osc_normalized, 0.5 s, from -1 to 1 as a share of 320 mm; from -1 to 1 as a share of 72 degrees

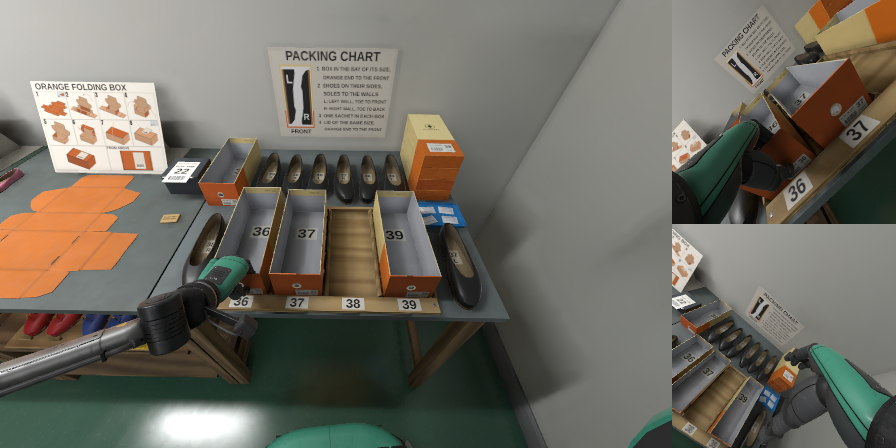R 479 -132 614, 0 0 -100, 100 0 0, 96, tips 15 -12 123, 21 106 124, 4 106 125, -13 107 122, -28 104 102. L 429 164 42, 29 -1 -96, -92 29 -28, 0, tips 16 -39 124, 22 -52 125, 4 -49 125, -13 -47 122, -27 -48 109. Base. Head -5 41. Camera 121 -7 540, 70 -6 -71, -8 -100 1

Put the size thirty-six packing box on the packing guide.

[0.000, 0.000, 0.000, 0.000, 0.000, 0.000, -1.00, 0.000, 0.000, 0.000, 0.000, 0.000, 0.000, 0.000, 0.000, 0.000, 0.000, 0.000, 0.000, 0.000, 0.000, 0.000, -0.003, -0.003, -0.003, 0.000, 0.016, -0.007, 1.00, 0.000, 0.000, 0.000, 0.000, 0.000, 0.000, 0.000, 0.000, 0.000, 0.000, 0.000, 0.000, 0.000, 0.000, 0.000, 0.000, 0.000, 0.000, 0.000, 0.000]
